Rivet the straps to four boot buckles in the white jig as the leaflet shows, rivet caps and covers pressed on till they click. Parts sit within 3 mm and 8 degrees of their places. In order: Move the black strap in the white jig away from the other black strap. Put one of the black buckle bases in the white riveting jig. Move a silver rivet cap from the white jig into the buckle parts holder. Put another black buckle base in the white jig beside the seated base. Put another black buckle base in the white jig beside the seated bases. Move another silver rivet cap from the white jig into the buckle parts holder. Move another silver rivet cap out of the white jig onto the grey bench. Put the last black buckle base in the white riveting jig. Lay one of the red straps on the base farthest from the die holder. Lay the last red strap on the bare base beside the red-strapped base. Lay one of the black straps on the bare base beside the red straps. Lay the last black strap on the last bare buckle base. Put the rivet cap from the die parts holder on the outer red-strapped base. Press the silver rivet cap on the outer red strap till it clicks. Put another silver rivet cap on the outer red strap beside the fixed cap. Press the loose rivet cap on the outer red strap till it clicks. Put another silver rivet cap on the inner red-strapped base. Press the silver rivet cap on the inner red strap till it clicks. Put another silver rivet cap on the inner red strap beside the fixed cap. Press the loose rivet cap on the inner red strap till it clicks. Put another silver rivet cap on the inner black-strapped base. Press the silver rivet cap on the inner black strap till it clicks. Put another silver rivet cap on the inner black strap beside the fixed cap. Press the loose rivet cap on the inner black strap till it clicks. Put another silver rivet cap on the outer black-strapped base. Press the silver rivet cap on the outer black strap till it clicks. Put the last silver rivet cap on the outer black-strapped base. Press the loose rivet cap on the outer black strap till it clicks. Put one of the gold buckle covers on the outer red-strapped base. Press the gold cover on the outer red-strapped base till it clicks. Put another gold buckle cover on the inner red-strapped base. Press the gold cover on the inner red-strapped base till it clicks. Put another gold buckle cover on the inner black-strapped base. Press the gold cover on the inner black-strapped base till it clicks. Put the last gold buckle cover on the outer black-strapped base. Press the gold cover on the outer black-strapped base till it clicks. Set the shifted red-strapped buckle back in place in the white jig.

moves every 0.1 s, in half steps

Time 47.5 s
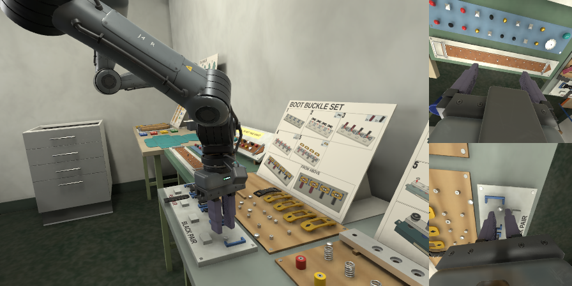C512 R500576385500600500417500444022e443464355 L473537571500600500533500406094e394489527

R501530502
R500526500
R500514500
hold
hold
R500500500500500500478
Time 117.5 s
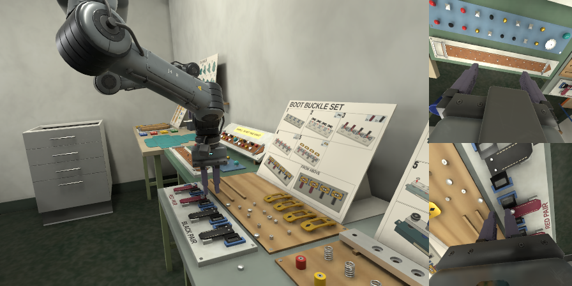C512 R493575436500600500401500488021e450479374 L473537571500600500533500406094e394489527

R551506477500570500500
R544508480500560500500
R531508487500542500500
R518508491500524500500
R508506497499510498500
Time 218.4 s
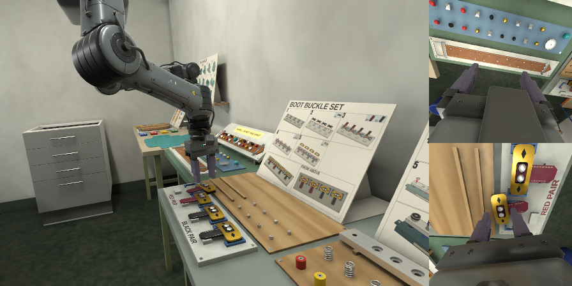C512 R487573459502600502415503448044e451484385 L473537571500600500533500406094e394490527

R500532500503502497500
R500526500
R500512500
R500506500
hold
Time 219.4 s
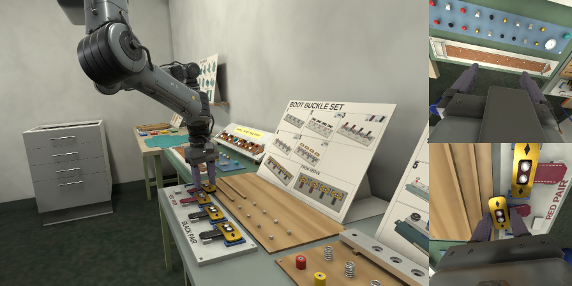C512 R487578459503600503415505448034e454484384 L473537571500600500533500406094e394490527

hold
hold
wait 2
R500494500
R500488500
R497484499500502500500
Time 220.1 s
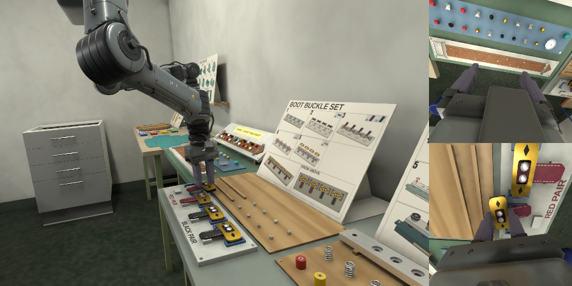C512 R487576459504600503414505449033e454484384 L473537571500600500533500406094e394490527

R492484501498506501500
R479486506497512503500
R469492509497520503500
R463498509497522503500
R465502508497520503500
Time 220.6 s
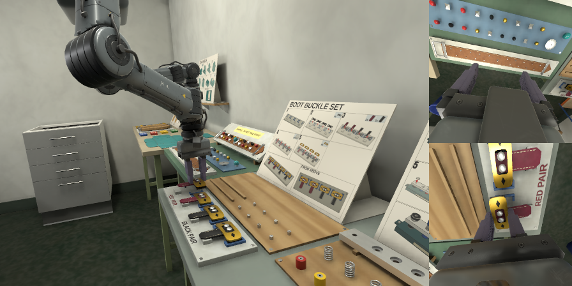C512 R480574460501600500407501462033e448484385 L473537571500600500533500406094e394490527

R475506507499514503500
R487508505501508502500
R496504501
hold
hold
R500504500
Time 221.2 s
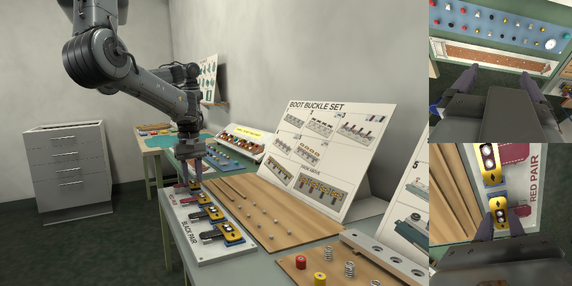C512 R477575461500600500406500467033e446485386 L473537571500600500533500406094e394490527

R500510500
R500510500
R500508500
R500508500
R500506500
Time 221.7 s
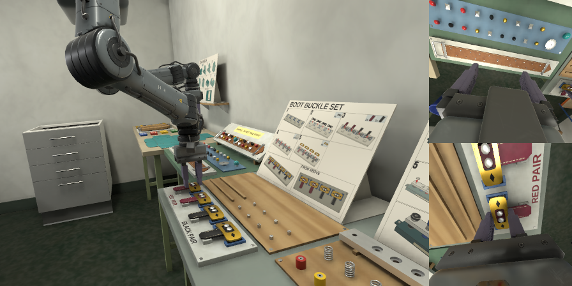C512 R477578461500600500406500467033e447485386 L473537571500600500533500406094e394490527

hold
hold
R500500500
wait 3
R500500500500500500510
R500500500500500500509
hold
hold
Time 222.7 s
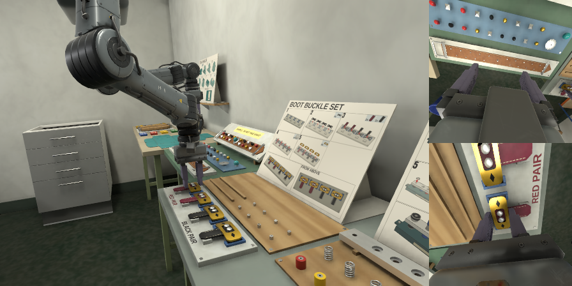C512 R477578461500600500406500467042e447485386 L473537571500600500533500406094e394490527

hold
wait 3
R500496500
R500490500500500500540
R497476499500500500540
R493460498500500500540
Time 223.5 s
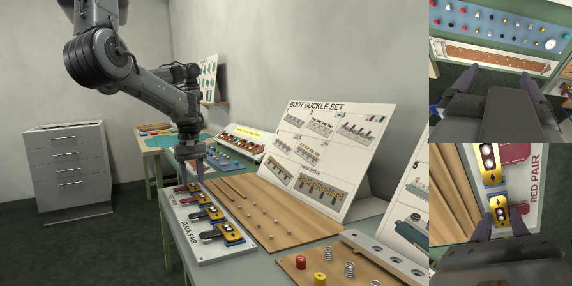C512 R477575461500600500406500467042e446485386 L473537571500600500533500406094e394490527

R490442497500500500540
R488428496500502500540
R488420496498500501527
R488422496498500501500
R490430495
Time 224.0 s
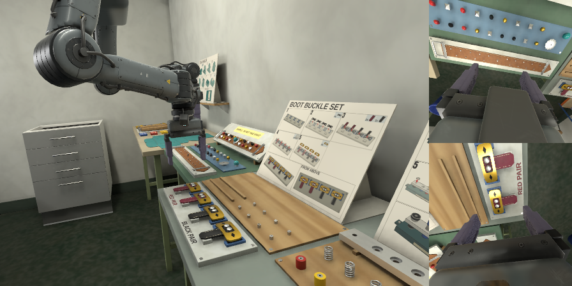C512 R474555460500600500405500467094e430484387 L473537571500600500533500406094e394490527

R492442495
R495462498
R496478499
R497490499
hold
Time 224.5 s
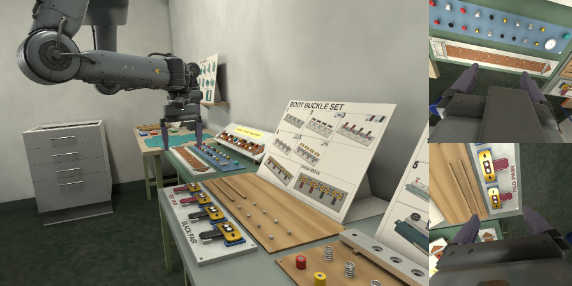C512 R472546459500600500405500468094e420482391 L473537571500600500533500406094e394490527

hold
hold
hold
hold
hold
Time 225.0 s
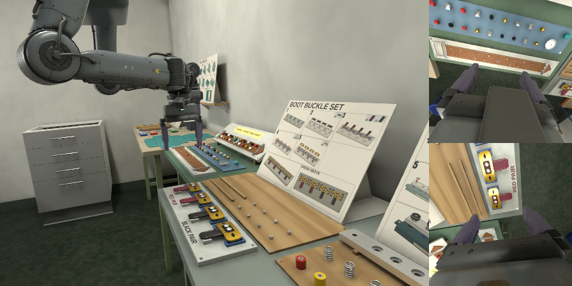C512 R472546459500600500405500468094e420482391 L473537571500600500533500406094e394490527

hold
hold
hold
hold
hold
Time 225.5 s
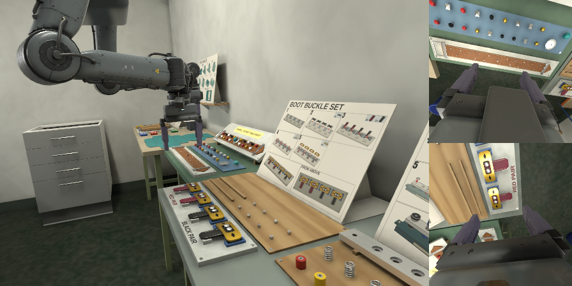C512 R473546459500600500405500468094e420482391 L473537571500600500533500406094e394490527

done
